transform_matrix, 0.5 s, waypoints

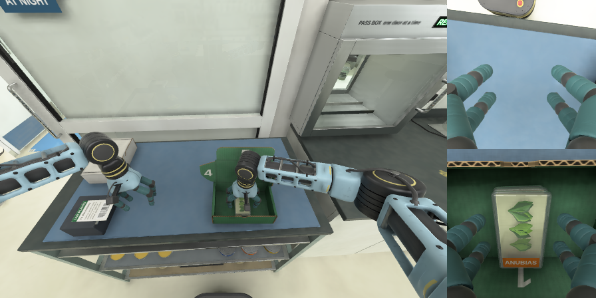R 444 -72 925, 0 0 -100, 0 100 0, 77, tips 19 -47 131, 19 47 131, -19 47 131, -19 -47 131. L 397 274 1024, -11 -14 -98, -17 98 -12, 63, tips 18 40 131, 19 -39 131, -19 -39 131, -19 40 131. Base. Head 0 45. Camera 135 1 1524, 71 0 -71, 0 -100 0
right matrix: -1.000 0.001 0.003 0.444 0.001 1.000 0.002 -0.072 -0.003 0.002 -1.000 0.925; gripper: 0.077; thumb: 0.019 -0.047 0.131; index: 0.019 0.047 0.131; middle: -0.019 0.047 0.131; ring: -0.019 -0.047 0.131
left matrix: -0.979 -0.173 -0.110 0.397 -0.157 0.978 -0.140 0.274 0.132 -0.120 -0.984 1.024; gripper: 0.063; thumb: 0.018 0.040 0.131; index: 0.019 -0.039 0.131; middle: -0.019 -0.039 0.131; ring: -0.019 0.040 0.131
base: 0.000 0.000 0.000
head: 0.000 0.784

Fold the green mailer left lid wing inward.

right matrix: -0.995 -0.008 -0.102 0.447 -0.008 1.000 -0.001 -0.073 0.102 0.000 -0.995 0.913; gripper: 0.097; thumb: 0.019 -0.058 0.131; index: 0.019 0.057 0.131; middle: -0.019 0.058 0.131; ring: -0.019 -0.057 0.131
left matrix: -0.749 -0.649 -0.136 0.434 -0.512 0.696 -0.502 0.229 0.421 -0.307 -0.854 1.025; gripper: 0.046; thumb: 0.018 0.032 0.131; index: 0.019 -0.028 0.131; middle: -0.019 -0.028 0.131; ring: -0.019 0.029 0.131
head: 0.000 0.783
